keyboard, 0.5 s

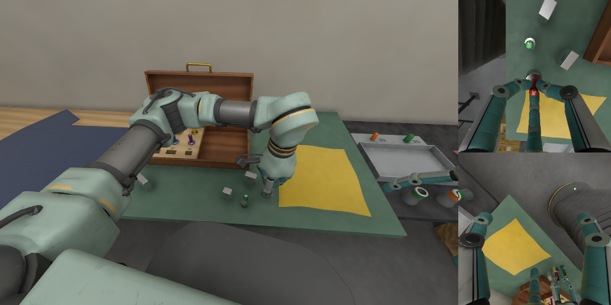R 399 331 138, -1 100 0, -96 -1 -26, 142, tips 0 -82 147, 71 41 147, -71 41 147. L 115 437 268, 0 100 0, -58 0 81, 9, tips 0 11 147, 12 -7 147, -10 -6 147. Base. Head 15 48. Camera 1388, 0 75 67, 100 0 0

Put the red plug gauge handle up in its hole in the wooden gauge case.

L> a80 r24 w63 z10 thumb 0 -6 -6 index -7 4 -8 middle 7 4 -8
